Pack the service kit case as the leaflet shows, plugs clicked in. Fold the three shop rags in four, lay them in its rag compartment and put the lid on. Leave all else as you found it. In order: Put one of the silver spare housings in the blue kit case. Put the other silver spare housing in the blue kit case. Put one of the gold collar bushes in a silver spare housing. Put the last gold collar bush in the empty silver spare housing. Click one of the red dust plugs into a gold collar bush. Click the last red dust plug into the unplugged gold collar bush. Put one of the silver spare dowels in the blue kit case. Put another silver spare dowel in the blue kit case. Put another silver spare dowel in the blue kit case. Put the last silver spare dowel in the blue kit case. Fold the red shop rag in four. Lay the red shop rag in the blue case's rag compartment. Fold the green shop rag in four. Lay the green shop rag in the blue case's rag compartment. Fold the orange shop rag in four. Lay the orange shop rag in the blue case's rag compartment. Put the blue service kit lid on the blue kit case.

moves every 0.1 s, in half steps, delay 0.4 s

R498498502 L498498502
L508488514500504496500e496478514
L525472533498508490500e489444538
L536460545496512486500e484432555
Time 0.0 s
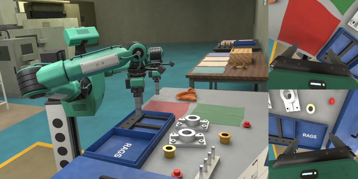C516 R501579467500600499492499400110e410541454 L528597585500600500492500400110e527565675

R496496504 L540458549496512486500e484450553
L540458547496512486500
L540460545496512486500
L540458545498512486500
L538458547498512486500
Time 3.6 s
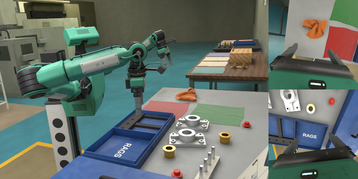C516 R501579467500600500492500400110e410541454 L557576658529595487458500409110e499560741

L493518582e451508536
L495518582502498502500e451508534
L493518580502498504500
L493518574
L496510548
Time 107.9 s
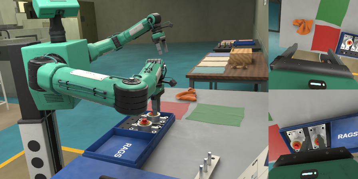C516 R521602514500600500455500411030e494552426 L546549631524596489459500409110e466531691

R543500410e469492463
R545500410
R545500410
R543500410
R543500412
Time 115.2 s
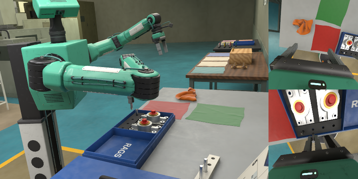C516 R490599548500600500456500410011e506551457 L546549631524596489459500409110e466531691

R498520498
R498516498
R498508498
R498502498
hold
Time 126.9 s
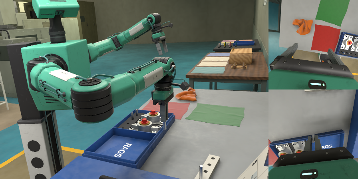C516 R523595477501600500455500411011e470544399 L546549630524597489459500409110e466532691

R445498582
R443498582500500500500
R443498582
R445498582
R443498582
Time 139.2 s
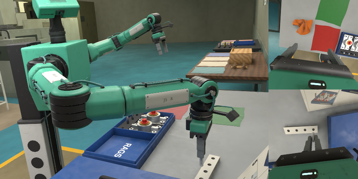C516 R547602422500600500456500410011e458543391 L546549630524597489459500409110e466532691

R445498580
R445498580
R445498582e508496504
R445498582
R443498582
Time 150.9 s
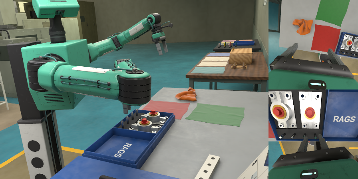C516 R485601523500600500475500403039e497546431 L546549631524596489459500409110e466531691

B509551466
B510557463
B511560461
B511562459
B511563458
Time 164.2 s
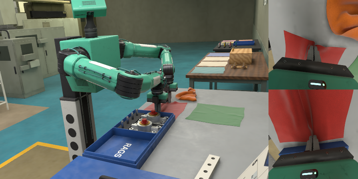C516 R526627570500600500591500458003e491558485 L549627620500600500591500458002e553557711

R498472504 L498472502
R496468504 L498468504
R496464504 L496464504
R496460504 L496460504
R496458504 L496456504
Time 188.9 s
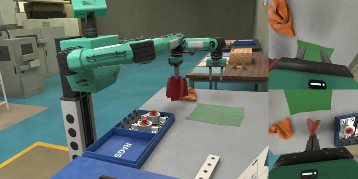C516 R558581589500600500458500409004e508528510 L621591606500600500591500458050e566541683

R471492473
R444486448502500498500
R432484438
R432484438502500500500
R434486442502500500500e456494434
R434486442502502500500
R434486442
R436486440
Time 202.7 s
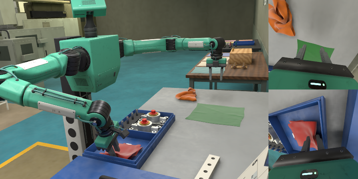C516 R475620462516593534460537416023e378541456 L620591606500600500591500458050e566540682

R537446535480480507500
R543444538478480507504
R543444540478480507500e569504478 Le504502496
R535454535482482507500e563498480
R519474519
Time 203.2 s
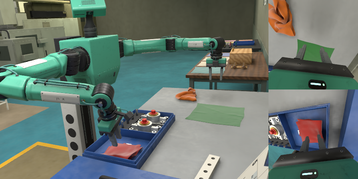C516 R478607464511596527466529411030e379540455 L620591606500600500591500458050e566540682

hold
R496498502500500500500
hold
R512496510498494500504 L498500500
R545492530496484500500 L500506496
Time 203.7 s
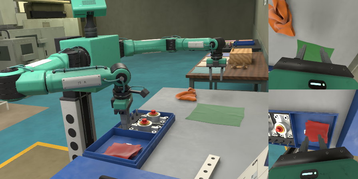C516 R487596471503599514478514404034e392541451 L621592606500600500591500458050e566541682

R570490548494474498500 L500512490
R578488553494472498500 L500514488
R578486553494472500500 L500510490498502500500
R576486553494470500500e606498498 L498508490
R578486553494470498503 L496508488500502500500
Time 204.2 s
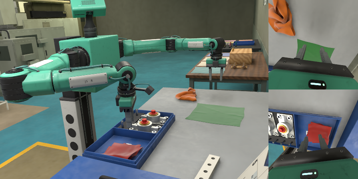C516 R493595476502599512486512402038e398542450 L620592605500600500591500458050e566541682

R578486553494470498500 L496510488
R578488551494472498505 L498510488
R578490553494472498500 L498510488500502500500
R576492553494470498500 L498510488
R576498551494470498500e597494535 L498512488
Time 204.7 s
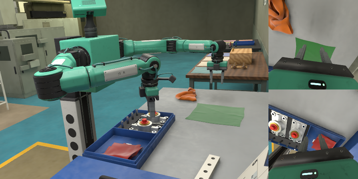C516 R515592490500600506514506401041e427542449 L620596601500600500590500456050e567543679

R574504547496474498503e589494537 L498510490
R570506548498476498500 L498510488500502500500
R566510546500476498500 L496510486
R566514544500478498500 L496508486
R566520544500478498500 L498510488500502498500
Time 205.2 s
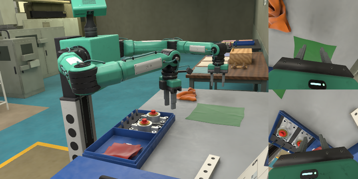C516 R537591504499600501541501409046e454542456 L620599598500600500590500456050e567544675

R568522544500476498500 L498510488
R566524544500478498505 L498510488
R566524544500478498500e564506556 L498510488500502500500
R566524544500478498500 L496510488
R566522544500478498500 L496508486
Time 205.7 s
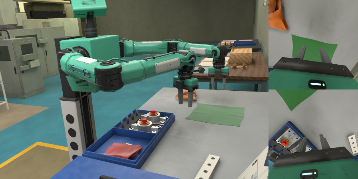C516 R556595516500600500561500420046e474543467 L620603594500600500589500454050e567546672

R566524542500478498500 L498510486
R566524542500476498500 L498510488498502500500
R566524542500476498500 L496510488
R566524544500478498500 L496508486500502500500
R553520536500482498500 L498506488
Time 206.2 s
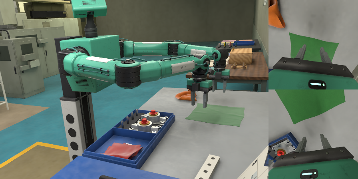C516 R576602528500600500576500435051e491546483 L620606590500600500588500453050e568547668

R527510519500490498500 L498502494
hold
hold
hold
hold
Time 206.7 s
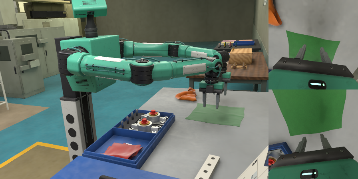C516 R593609539500600500588500452051e505549503 L620609587500600500588500452050e568549665

hold
R496498498
R496498496
hold
hold
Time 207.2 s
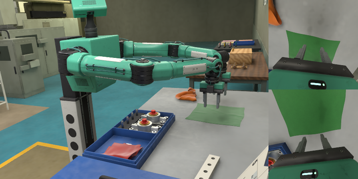C516 R593609539500600500588500452051e505550504 L620609587500600500588500452050e568549665

hold
R498520500 L498522500
R500544500e507520518 L500544498
R500554498e509524520 L500554498500502500500
R500552498500502500500e505528520 L500552500
R498548500e505528520 L498548500
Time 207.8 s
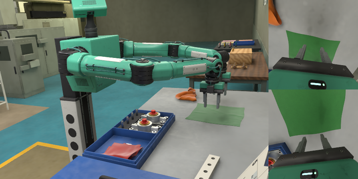C516 R593609539500600500588500452051e505550504 L620609587500600500588500452050e568549665

R498540502 L498538500
R498528500 L498528500
R498516498 L498518500
R496514498 L498512498
R496512498 L496510498
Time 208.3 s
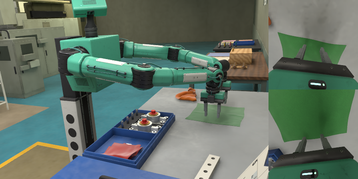C516 R594623539500600500587500451051e506556507 L621623587499600500587500451050e567555663

R496506500 L496508500
hold
hold
R498506498502500502492 L496508500500500500493
hold
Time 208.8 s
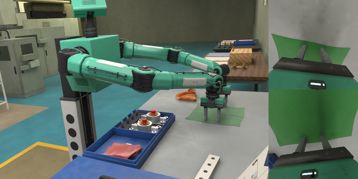C516 R594628539500600500587500451051e506559509 L621628587500600500587500451050e566558662

R496506500
hold
R496506500500500502494 L498506500500500502493
hold
R496506500502500500493 L498508502500500500494
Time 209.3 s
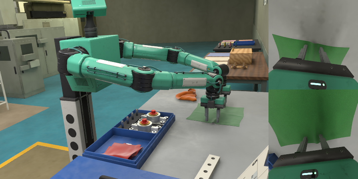C516 R594628538501600500587499451043e506559509 L621628587501600499587499451043e566558662

hold
R496506500500500502494 L496506502502500502493
hold
R496506500502500502493 L498508502500500500494
hold
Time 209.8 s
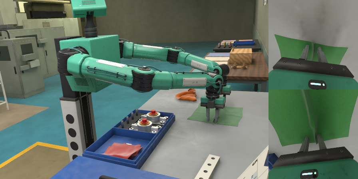C516 R594628538501600500587499451030e506559509 L621628586500600499587499451031e566558662

R496506500500500500493 L496506502500500502493
hold
R496504502500500502496 L496508502500500500495
hold
R496506500502500500500
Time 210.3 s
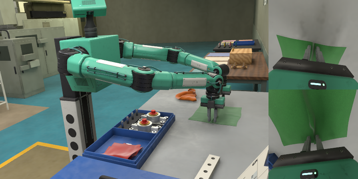C516 R594628538500600500587500451018e506559509 L621628586501600500587499451019e566558662

R496506500502500500495
L498508502502500502495
hold
hold
hold
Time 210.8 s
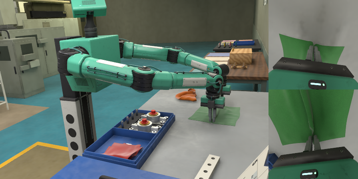C516 R594628538501600500587499451007e506559509 L621628586501600499587499451005e566558662

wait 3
R496490500 L496492502
R496476500 L496478502
R496466500 L498466500
R494462500 L496460498
R496462500 L494462498
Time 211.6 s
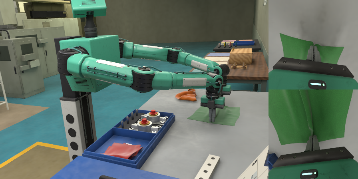C516 R594628539500600500587500451003e506559509 L621628586500600500587500451002e566558661

R498462500 L496464500
R498464500500498500500 L496464500500498500500
R498464498e508478506 L494462500
R500458498500498500500 L494460500500498500500
R500456500500496500500 L494456502500496500500
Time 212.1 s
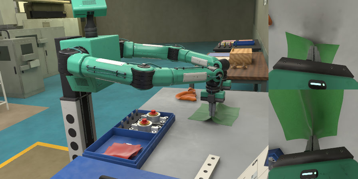C516 R594619539500600500587500451003e506555507 L621619586500600500587500451002e567554663

R498456500500496500500 L494456502500496500500
R498456498500496500500 L492458502500496500500
R500458498 L492456502500496500500
R500458498500496500500 L494456500500496500500
R500456498 L494458500500496500500
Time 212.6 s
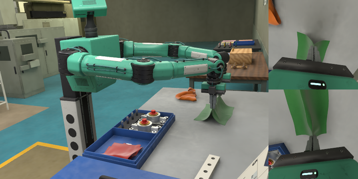C516 R594609538500600500588500453003e506549506 L620609587500600500588500453002e568549665

R500456498500496500500 L494456502500496500500
R498458498500496500500 L492458502500496500500
R498460498502496498500 L492460502
R498474498e504486506 L496474500500498500500
R496490498500500500500e504490508 L496490500
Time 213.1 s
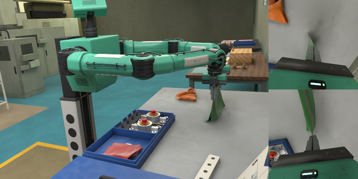C516 R595597538500600500590500456003e507544506 L619597587500600500590500456002e568544666

hold
hold
hold
hold
hold
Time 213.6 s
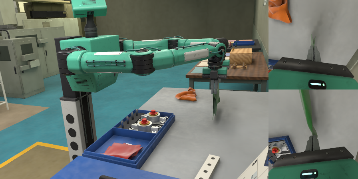C516 R595591538500600500591500458003e507539506 L618591588499600500591500458002e568541667

L496498498
hold
hold
R494498500
hold
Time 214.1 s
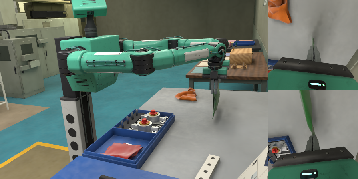C516 R595591538500600500591500458003e507539506 L618591588499600500591500458002e568541667

hold
hold
hold
hold
R486512504498500496500 L486510504498500496500
R476524509496500492500 L474524511498500492500
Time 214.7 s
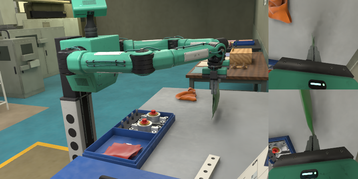C516 R595591538500600500591500458003e507539506 L618591588499600500591500458002e568541667

R472528509496500492500 L472528511496500490500
R472526509496500492500 L472524511496500492500
R474526509498500492500 L474524511496500492500
R474526511498500492500 L474526509496500492500
R476524509496500492500 L474526509498498492500
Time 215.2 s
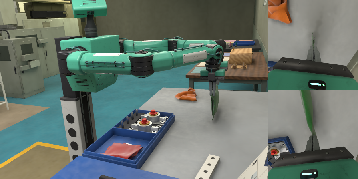C516 R593594539503600499591497458003e505541502 L616594589502600499591497458002e568542671

R474524509496500492500 L474524511498500492500
R474524509496500492500 L474524511496500492500
R474524511498500492500 L474524511496500492500
R474524511498500492500 L474524509496500492500
R474526509496500492500e492506488 L474524511496500492500
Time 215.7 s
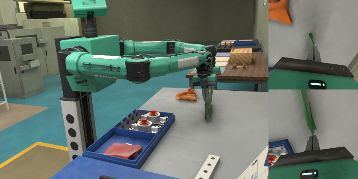C516 R587601542510599496590489458003e501545495 L610601591510599495590489458002e566546681

R474524509496500492500e492506490 L474524511496500492500e495510518
R474522509496500492500 L474522511496500492500
R474522511496500490500 L472520509496500492500
R472522511496500490500 L472522511498500490500
R472520511496500492500 L472520511498500490500
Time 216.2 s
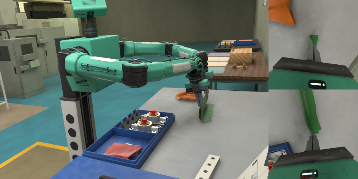C516 R580609545518598492589480459003e497548491 L603609595518598491589480459002e564550689

R472520511496500492500 L472520511496500492500
R472520511496500492500 L472520513496500492500
R472520511496500492500 L472520511496500490500
R470520511496500490500 L472518511496500490500
R472518511496500490500 L470518511496500492500
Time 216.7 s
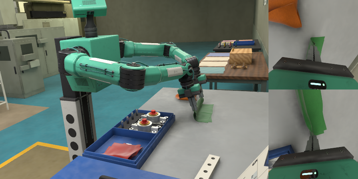C516 R573615548526596488587471460003e495551488 L596615598526596488587471460002e562552695

R474516511496500492500 L472516511498500492500
R476516509498500494500 L474516511498500494500
R476514509498500496500 L476514509498500494500
R476512509498500496500 L478510509498500494500
R486506504498500496500 L484506505
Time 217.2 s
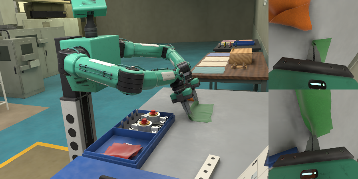C516 R566621551534593484584462461003e493554486 L589621601534593484584463461002e559556702

hold
R498498500
hold
hold
L498496500
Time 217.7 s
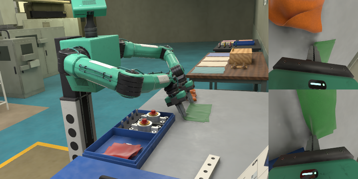C516 R561625554538591482582458462003e492557485 L583625604538591482582458462002e556558705

hold
L500496500
hold
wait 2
R498498500500500500514 L498498500500500498514
R498498500500500500509 L498498500500500498509
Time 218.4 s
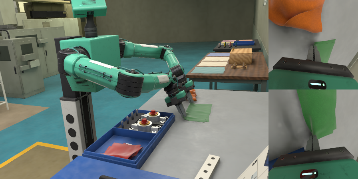C516 R561625554538591482582458462003e492557486 L584625604538591482582458462002e556558705

L496498500500500500500
hold
R496498498500500498511 L498498498500500500511
hold
hold
hold
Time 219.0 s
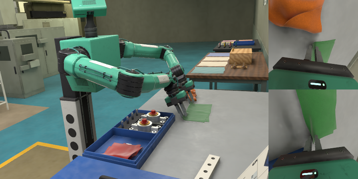C516 R561625554538591482582458462012e492557486 L584625604538591482582458462011e556558705

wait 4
R500498500
hold
hold
L496498498
hold
R496496498 L496496500
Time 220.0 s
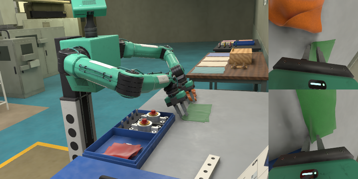C516 R561625554539590482582457462023e492557485 L584625604538591482582458462022e556558705

R490480502 L490478504
R482462507e502476496 L482458507
R480454509 L476448509
R484458509500502502504 L478450513500500500504
R494468510502508502500 L487456518502500502500
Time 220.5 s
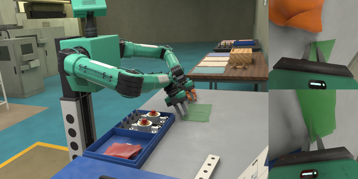C516 R560625554539591482582458462023e492557485 L583625604538591482582458462022e556558705

R502478510506518502500 L495460528502500506500e493470518
R508486510508526502500 L507464542504500510500e487470528
R510490510508530504500 L516468551506500514505
R514492512508530504500 L518472555506500514500
R516492513510532504504 L520472555506500514504
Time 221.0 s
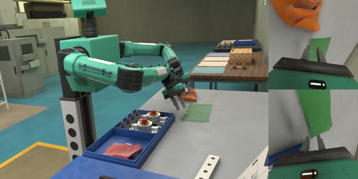C516 R558614556537591482581459458027e493551485 L579612608537591483583459462026e555553710

R518492511510532504500 L520470557506500514500
R518494511508532504500 L518470555506500514504
R516494511508530502500 L518472555506500514500
R516494511510530502504 L518472555508500514503
R516492511510532502500 L518470555508500514500
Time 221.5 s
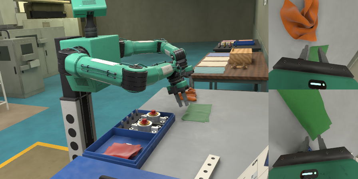C516 R562612560528594480566466433031e497553491 L584604623526596488587472460035e550546719

R516492511508532504503 L518470555506500514504
R518492513508530504500e515502527 L518470555506500514500
R518494513508530502500e515500527 L520468557506500514504
R518492513510532502500 L520468555506500514500
R518492511510532504504 L516472551506498512500
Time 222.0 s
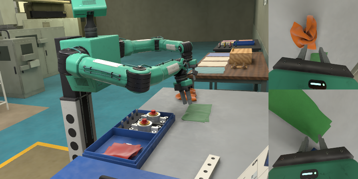C516 R568611563519596482543475413038e501556498 L590597638512599494590486458046e545543726

R516494511510530504500 L509482530
R516494513508532502500 L502492508502500502500
R516494513508532502500
R518492513510530504505 L496498498
R518492513510530504500
